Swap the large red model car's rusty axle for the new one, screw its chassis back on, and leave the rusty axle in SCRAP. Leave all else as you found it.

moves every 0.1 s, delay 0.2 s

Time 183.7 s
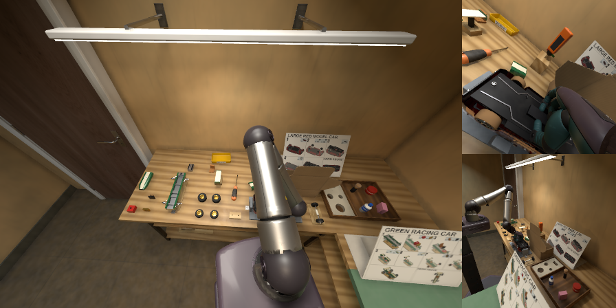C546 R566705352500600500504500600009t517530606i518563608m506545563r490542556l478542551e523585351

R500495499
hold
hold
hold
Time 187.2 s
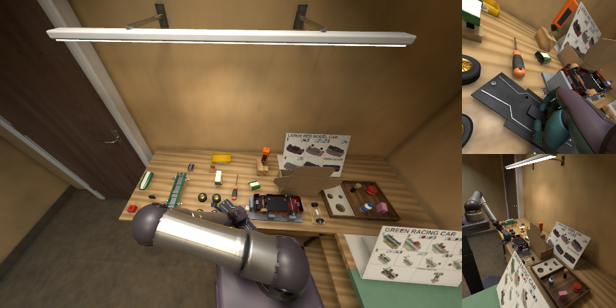C546 R509725340500600500571499571009t518530607i518563608m506545563r490543556l478542551e449602291

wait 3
Rt500507497i501492496
Rt500501500i500499500
Rt500498500i500502500
Rt500496500i500504500
Rt500495500i500504500
hold
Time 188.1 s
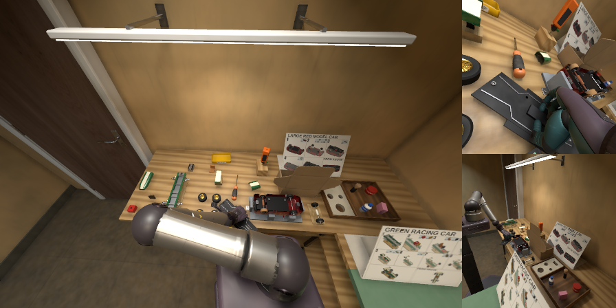C546 R509725341500600500571499571010t518529607i518564608m506545563r490543556l478542551e449602291

Rt500499500i499502500
Ri499502500
R502497499
R502492499
R499482501500497500500m500499502r500499502l500499501
R492468504500491500500m500499506r500499504l500499502
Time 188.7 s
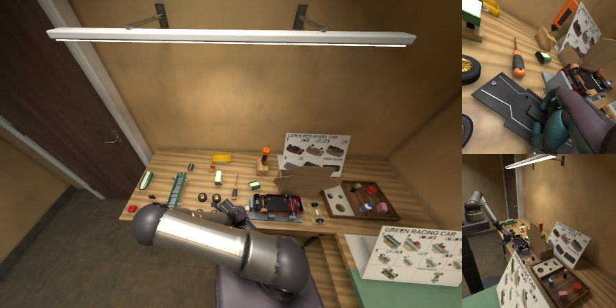C546 R509725341500600500571500571016t518525607i517568608m506545563r490543556l478542551e449602291

R493459506500486500500l501498505
R503456508500483501500m500500506r500499506l501499503
R521457509500481500500m500500506l501498505e528450535
R539459509500479500500r500500504e539455555
